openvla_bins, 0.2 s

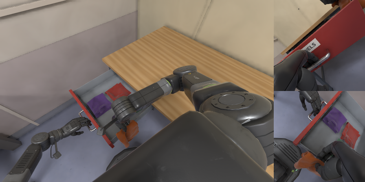R -62 196 586, 32 77 55, -64 -26 73, 0, tips 16 45 121, 21 60 125, 4 60 124, -13 56 122, -28 57 109. L -323 236 736, 30 28 91, -67 74 -1, 56, tips 15 -11 124, 21 -82 126, 4 -82 125, -13 -83 122, -28 -85 109. Base. Head -34 54. Camera 1414, 1 -57 -82

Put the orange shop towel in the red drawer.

118 124 140 126 129 127 0 128 128 128 128 128 128 128 128 128 128 128 128 128 128 128 128 128 128 128 128 128 150 128 128 128 128 128 128 128 128 128 128 128 128 128 128 128 128 128 128 128 128
